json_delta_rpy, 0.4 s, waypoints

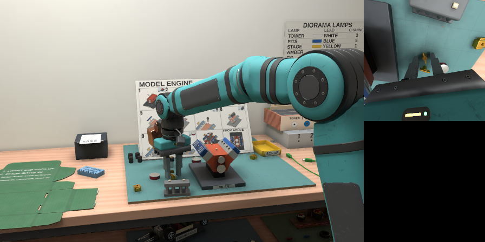R 601 481 33, 0 0 -100, -65 76 0, 30. Camera -433 289 473, 96 15 -24, 15 -99 -1

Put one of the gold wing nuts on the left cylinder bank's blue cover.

{"arm": {"position": {"x": -0.5, "y": -0.1, "z": -4.9}}}
